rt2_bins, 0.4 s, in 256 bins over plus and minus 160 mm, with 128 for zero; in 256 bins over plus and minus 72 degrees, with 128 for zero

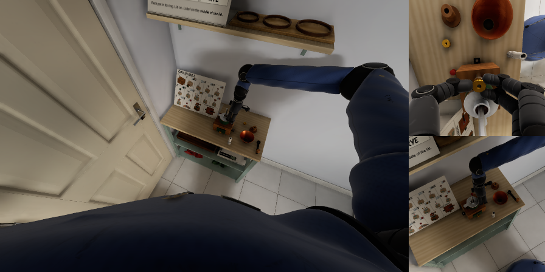R 776 -118 135, 0 1 -100, -90 44 1, 15, tips 0 -18 158, 15 20 159, -15 18 159. Base. Camera 127 3 930, 51 7 -86, 13 -99 0

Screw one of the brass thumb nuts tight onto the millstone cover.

0 128 128 128 128 128 107 222 128 121 130 128 133 129 128 133 129 128 128 128
